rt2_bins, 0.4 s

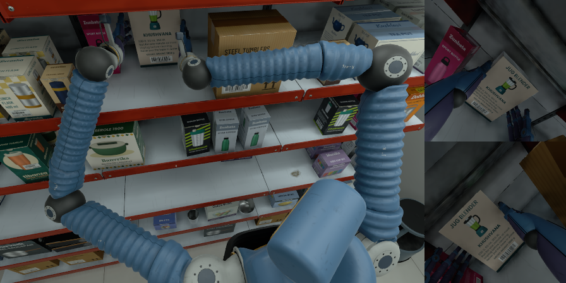R 693 291 799, 65 76 -4, 76 -65 -7, 31, tips 62 120 84, 27 161 111, 4 172 117, -18 163 112. L 675 311 834, 45 -89 -8, -88 -46 14, 32, tips 62 -120 84, 27 -161 111, 4 -173 117, -18 -163 112. Camera -85 280 1182, 62 -15 -77, -21 -98 3

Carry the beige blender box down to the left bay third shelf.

0 130 142 128 128 128 128 186 128 128 128 128 128 128 128 128 128 128 128 128 129 111 129 127 128 129 210 128 128 128 128 128 128 128 128 128 128 128 128
